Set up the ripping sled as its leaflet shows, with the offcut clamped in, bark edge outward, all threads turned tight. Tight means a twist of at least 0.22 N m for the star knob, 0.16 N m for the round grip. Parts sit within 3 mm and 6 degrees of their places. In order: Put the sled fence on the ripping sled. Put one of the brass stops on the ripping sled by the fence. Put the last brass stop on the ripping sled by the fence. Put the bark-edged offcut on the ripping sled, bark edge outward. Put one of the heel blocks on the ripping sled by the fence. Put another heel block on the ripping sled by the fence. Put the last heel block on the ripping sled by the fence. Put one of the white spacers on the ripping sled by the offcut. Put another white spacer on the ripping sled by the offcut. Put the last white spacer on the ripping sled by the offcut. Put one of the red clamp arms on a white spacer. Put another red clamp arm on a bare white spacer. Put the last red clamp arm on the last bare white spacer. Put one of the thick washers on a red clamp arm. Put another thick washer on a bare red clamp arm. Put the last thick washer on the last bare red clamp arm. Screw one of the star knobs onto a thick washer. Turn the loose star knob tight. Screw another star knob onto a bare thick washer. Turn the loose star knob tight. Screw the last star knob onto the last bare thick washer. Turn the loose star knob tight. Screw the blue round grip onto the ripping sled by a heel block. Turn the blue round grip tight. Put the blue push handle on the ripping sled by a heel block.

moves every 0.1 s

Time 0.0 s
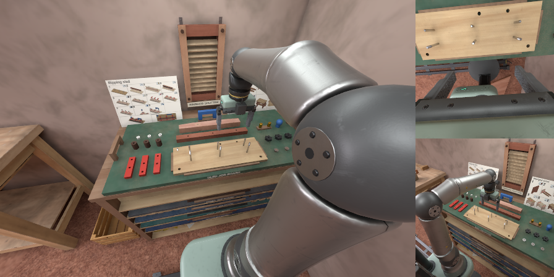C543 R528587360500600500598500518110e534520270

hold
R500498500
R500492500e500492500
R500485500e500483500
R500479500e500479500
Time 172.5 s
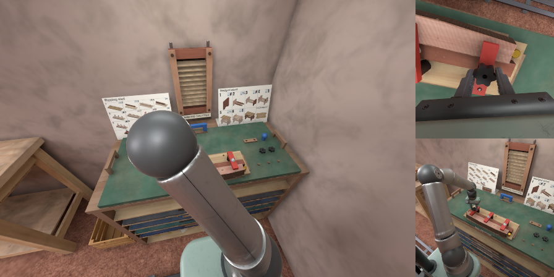C543 R464651357500600500412500453039e485537288

hold
R500500500500500500513
hold
hold
hold
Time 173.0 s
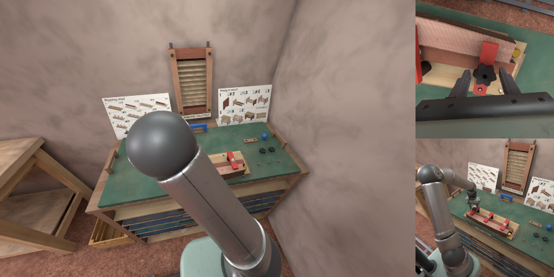C543 R464651357500600500412500453052e485537288

R500500500500495500500
R500500500500475500500
R500500500500454500500
R501500500500445500500
R500500500500443500500
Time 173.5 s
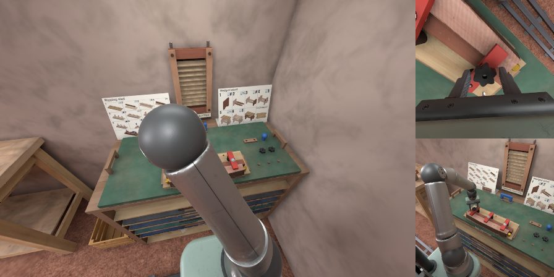C543 R464651357500600500452500412052e490535291

R500500500500442500500
R500500500500442500500
R500500500500443500500
R500500500499443500500
R500500500499442500500
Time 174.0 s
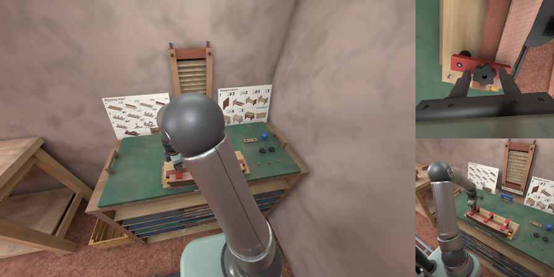C543 R464651357500600500557500418052e497534296

R500500500500442500500
R500500500500443500500
R500500500500443500500
R500500500500442500500
R500500500499442500500
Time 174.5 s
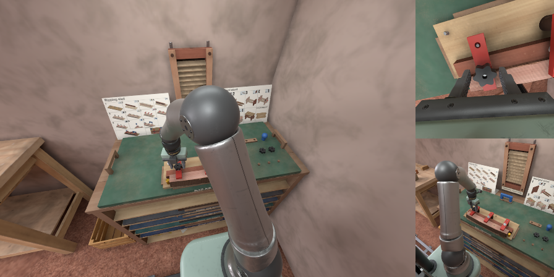C543 R463651357500600501599500514052e503533301

R500500500499443500500
R500500500500443500500
R500500499500442500500
R500500500500443500500
R500500501500443500500
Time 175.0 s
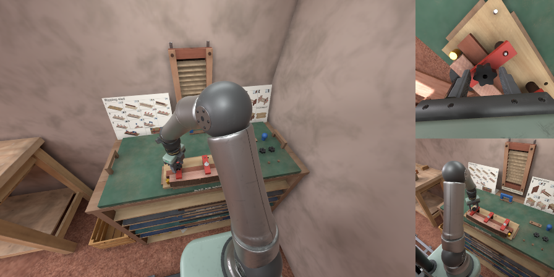C543 R463651356500600500533500594052e510533306

R500500500500442500500
R500500500500443500500
R500500500500443500500
R500500500500442500500
R500500500500442500500
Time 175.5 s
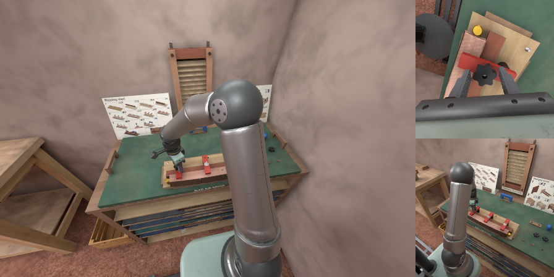C543 R463651357500600500431500572052e516534311

R500500500500443500500
R500500500500443500500e510503509
R500500500500443500500
R500501500499442500500
R501501500499442500500
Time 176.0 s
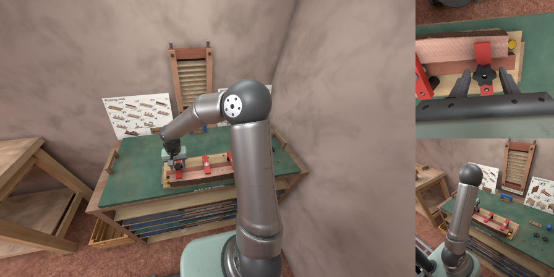C543 R463651357500600500404500471052e523537317

R500500500500447500500
R500499500500467500500
R500500500
hold
hold
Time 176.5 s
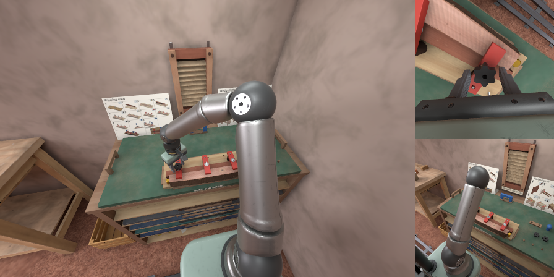C543 R463651357500600500431500428052e527539320

R500500500500500500460
R500500500500500500460
R500500500500500500460
hold
R500500500500504500500
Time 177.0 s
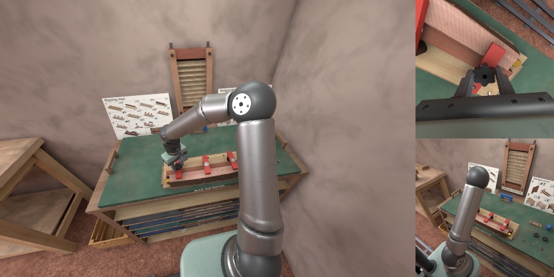C543 R463651357500600500431500428040e527539320

R500500500500525500500
R500500500500546500500
R500500500501555500500
R500500500501557500500
R500500500500558500500
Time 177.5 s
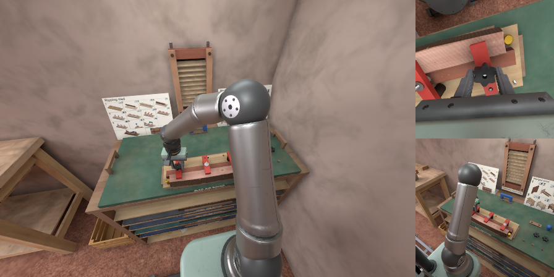C543 R463651357500600500401500510040e521536315

R500500500500558500500
R500500500500558500500
R500500500500557500500
R500500500500557500500
R500500500500558500500
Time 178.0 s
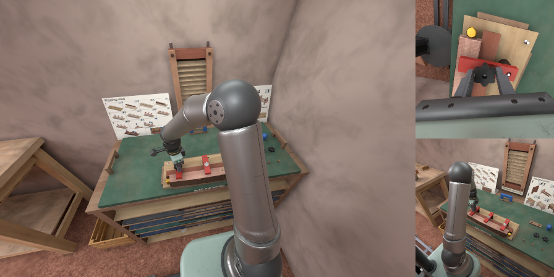C543 R463651357499600500464500593040e514534309

R500500500500558499500
R500500500500557499500
R500500500500557500500
R500500500500557500500
R500500500500558500500
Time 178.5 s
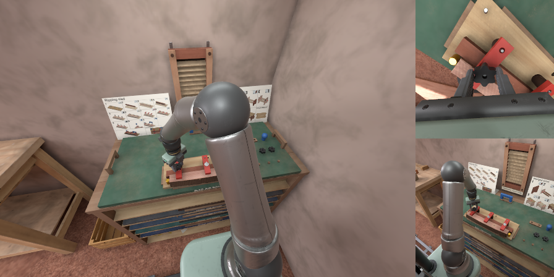C543 R463651357500600500567500574040e508533305

R500500500500558500500
R500500500500557500500
R500500500500557500500
R500500500500558500500
R500500500500558500500
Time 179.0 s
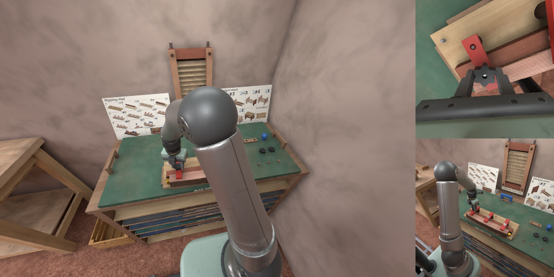C543 R463651357500600500596500474040e502533300

R500500500500558500500
R500500500500557500500
R500500500500557500500e485502490
R500500500500558500500
R500500500500558500500
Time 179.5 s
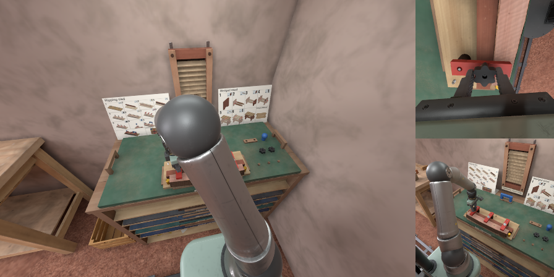C543 R464651357500600500520500402040e495534295

R500500500500557500500
R500500500500558500500
R500500500500558500500
R500500500500558500500
R500500500500553500500e483507488
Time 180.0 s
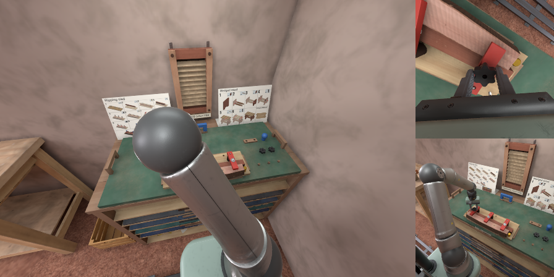C543 R464651357500600500422500437040e487536290

R500500500500533500500
hold
hold
R500500500500500500500
hold
R500500500500500500513
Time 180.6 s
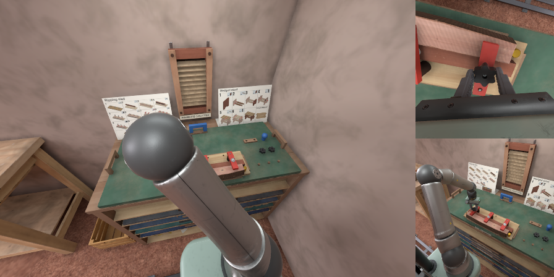C543 R463651357500600500412500453045e484538288

hold
R500500500500496500500
R500500500500475500500
R500500500500454500500
R501500500500445500500
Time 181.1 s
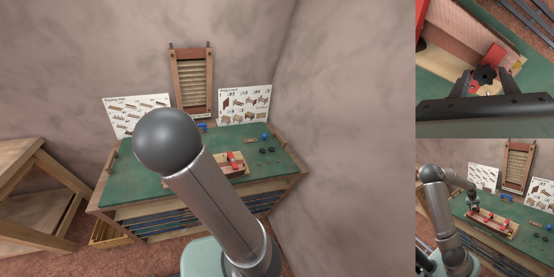C543 R463651357500600500443500418053e487536290

R500500500500442500500
R500500500500442500500
R500500500499443500500
R500500500499443500500
R500500500500442500500
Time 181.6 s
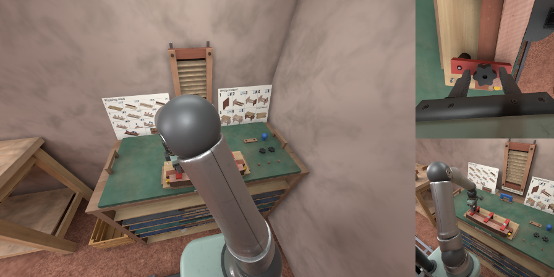C543 R464651357500600500548500412053e495534295

R500500499500442500500
R500500500500443500500
R500500501500443500500
R500500500500443500500
R500500500499442500500
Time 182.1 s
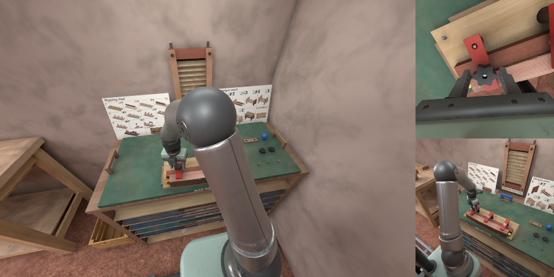C543 R463651357500600500600500502053e501533300

R500500500499442500500
R500500500500443500500
R500500499500443500500
R500500500500443500500
R500500501500443500500
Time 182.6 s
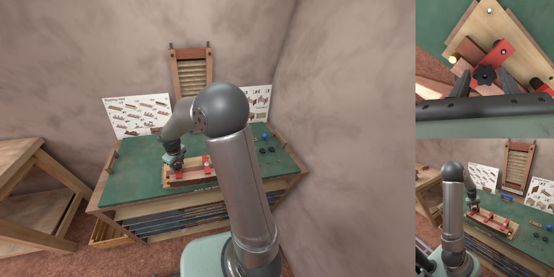C543 R463651357500600500543500590053e508533305

R500500500500442500500
R500500500500442500500e508501507
R501500500500443500500
R500500499500443500500
R500500500500443500500
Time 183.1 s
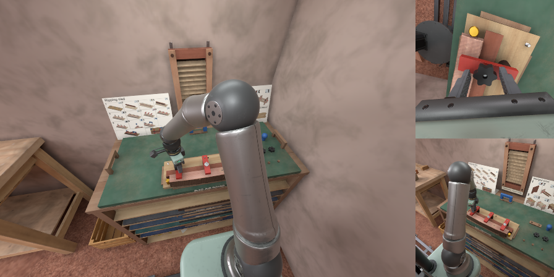C543 R463651356500600500439500579053e513534309

R500500500500442500500
R500500500500442500500
R500500500500443500500
R500500500500443500500
R500501500500443500500
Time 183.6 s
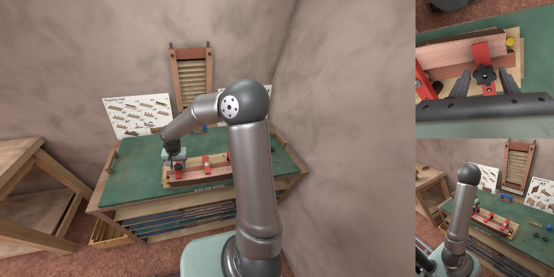C543 R464651356500600500402500482053e520536315

R500501500500443500500
R500500500499446500500
R500500500499467500500
R500500501500489500500
hold
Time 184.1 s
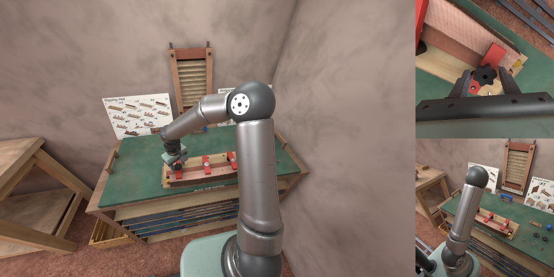C543 R464651357500600500431500427053e526539320

hold
R500500500500500500460
R500500499500500500460
R500500499500500500460
R500500500500501500490
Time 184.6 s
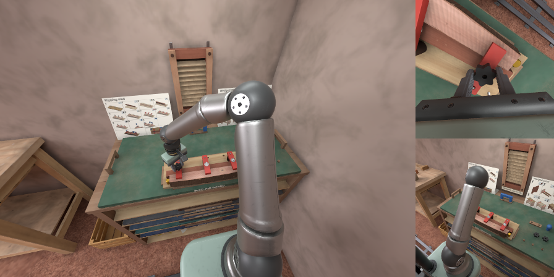C543 R463651357500600500431500427040e526538320

R500500500500505500490
R500500500500524500490
R500500499500546500500
R500500499500556500500
R500500500500557500500
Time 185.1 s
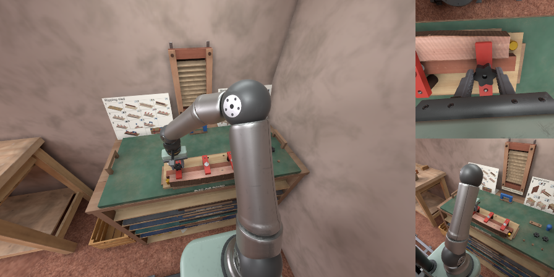C543 R463652357500600500401500488040e522537316

R500500500500558500500
R500500500500558500500
R500500500500557500500
R500500500500557500500
R500500500500558500500
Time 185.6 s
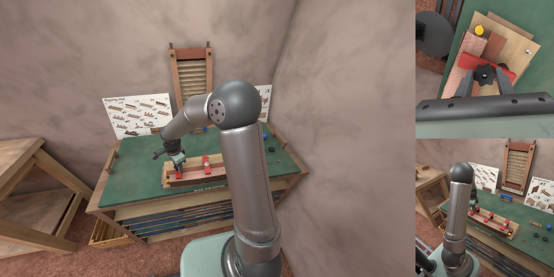C543 R464652357500600500444500583040e515534310

R500500500500558500500
R500500500500558500500
R500500500500558499500
R500500500500557499500
R500500500500557500500
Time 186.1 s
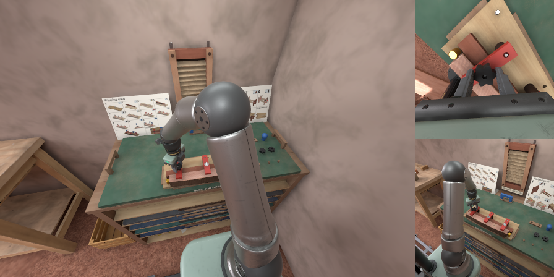C543 R464652357500600500549500587040e508533305

R500500500500558500500
R500500500500558500500e486500489
R500500500500557500500
R500500500500557500500
R500500500500558500500
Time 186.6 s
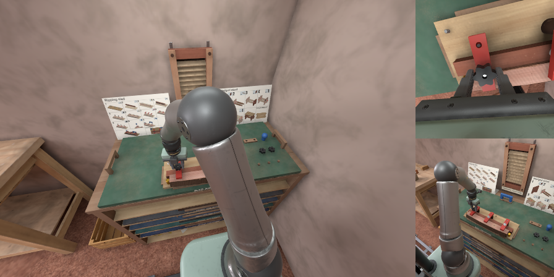C543 R463652357500600500600500496040e502533300

R500500500500558500500
R500500500500558500500
R500500500500557500500
R500500500500557500500
R500500500500557500500
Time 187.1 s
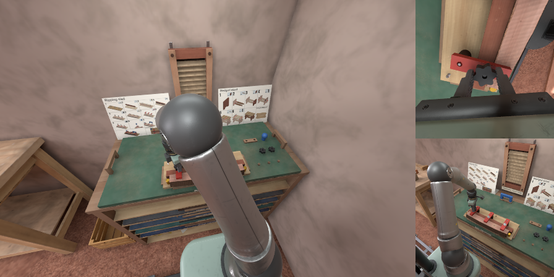C543 R464652357500600500542500409040e495534296

R500500500500558500500
R500500500500558500500
R500500500500558500500
R500500499500558500500
R500500499500558500500
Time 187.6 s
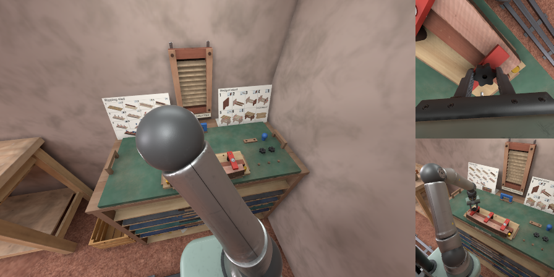C543 R464652357500600500438500421040e488536290

R500500499500554500500
R500500500500534500500
R500500500500513500500
hold
hold
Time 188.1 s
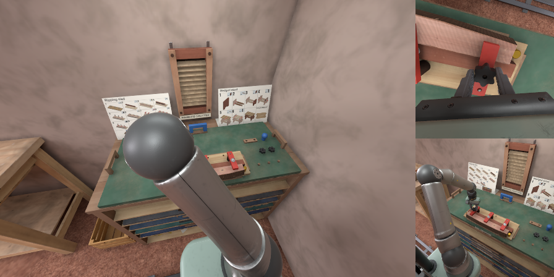C543 R464652357500600500413500452039e484537288

R500500500500502500516
hold
hold
hold
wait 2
R500499500
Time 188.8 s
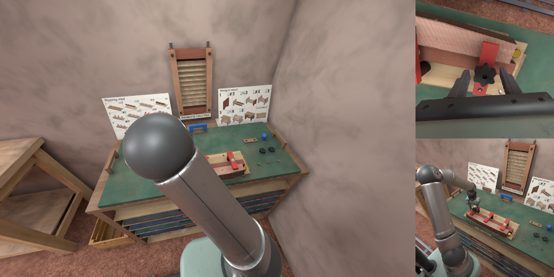C543 R464652357500600500412500453055e484538288

R501491500
R504482501500498500500
R514478505500491500500
R526480509499483500500
R539488514499475500500
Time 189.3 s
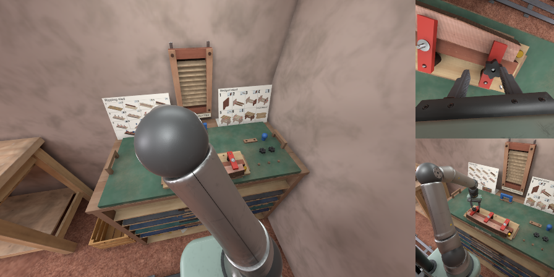C543 R470643359500600500419500441055e491533287

R548496517500469500500
R551500518500467500500
R552501518500467500500
R552501519500466500500
R553501518500466500500
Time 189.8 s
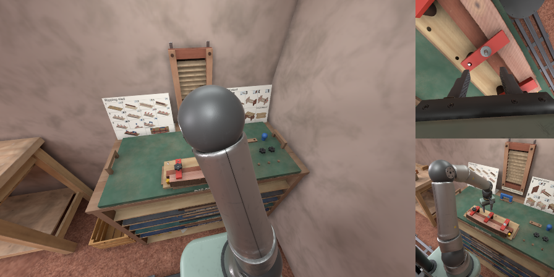C543 R497642368500600500468500405055e504530296

R552501518500466500500
R552501518501466500500
R552501518500467500500
R552501518500467499500
R552502519500466499500
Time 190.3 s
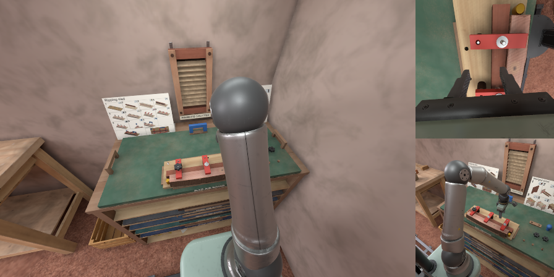C543 R526643378500600500531500405055e516531306

R552501519500466500500
R552501518500466500500
R552501518501466500500
R552501518501466500500
R552501518500466500500
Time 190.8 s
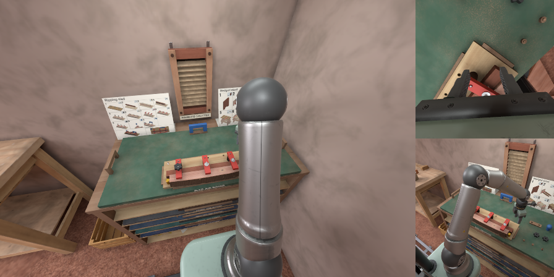C543 R555644389500600500582500443055e530536317

R552501519500466500500e526514520
R552501519500467500500
R550503517500467500500
R546507516501468500500
R537518513501474499500
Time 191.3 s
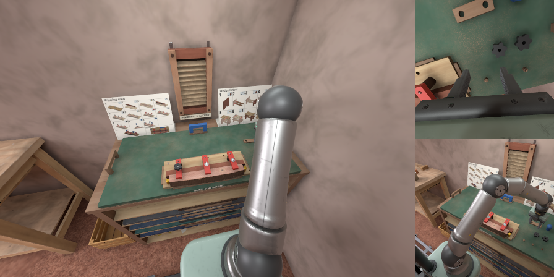C543 R583645398499600500600501502055e547545327

R527528510500483499500
R514528506500492500500
R505522502
R501512500
hold
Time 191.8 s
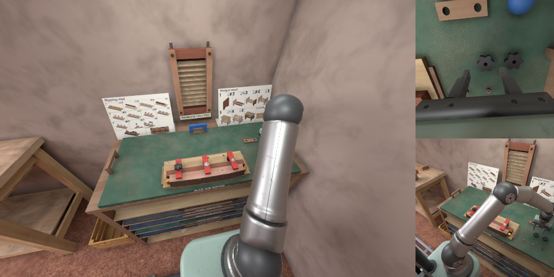C543 R591657401500600500598500518055e554552333

hold
hold
R500507500
R501516500
R501522500
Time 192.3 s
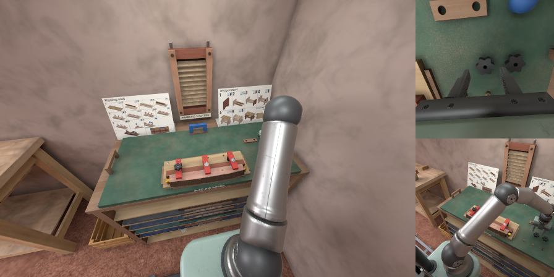C543 R591662401500600500598500518055e554554334

R500523500
R500521500
R500518500
R500510500
hold
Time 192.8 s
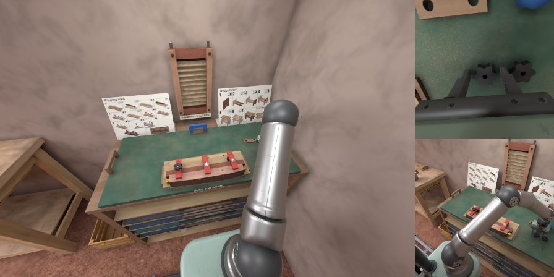C543 R591671401500600500598500518055e556558337

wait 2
R500500500500499500460
R500500500500500500460
R500500500500500500460
R500500500500500500490
R500500500500500500490
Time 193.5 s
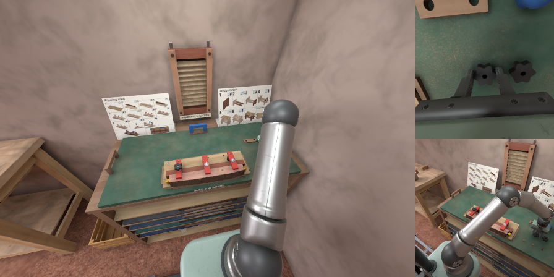C543 R591671401500600500598500518040e556558337

R500500500500500500490
R500498500
R500491500
R500480500
R500465500
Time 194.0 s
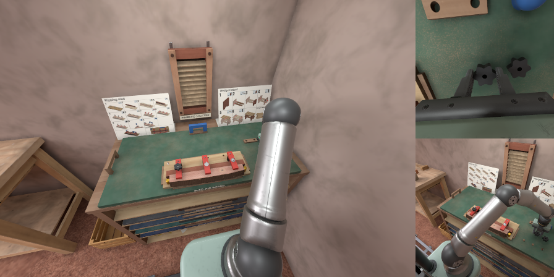C543 R591664401500600500598500518040e555556336

R498454500
R490450496500497500500
R482453492500492500500
R479467491500480500500
R478482491500469500500
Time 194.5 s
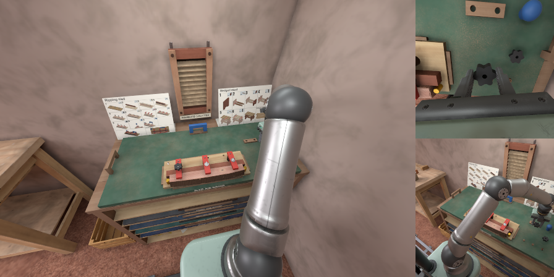C543 R584642398500600501592500539040e550544325

R475492490499464500500
R471495488500463500500
R468498487500463500500
R467499486500463500500
R466500486500463500500
